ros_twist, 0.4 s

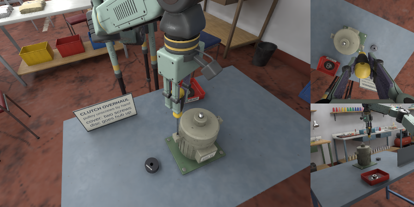R 826 -1 336, 1 0 -100, 41 -91 0, 31. Base. Camera 1074 -124 628, -66 16 -74, 32 95 -8

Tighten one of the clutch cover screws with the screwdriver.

twist: {linear: {x: 0.007, y: 0.001, z: 0.000}, angular: {x: 0.00, y: 0.00, z: 2.07}}
gripper: {position: 0.022}
cmd_vel: {linear: {x: 0.000, y: 0.000}, angular: {z: 0.000}}
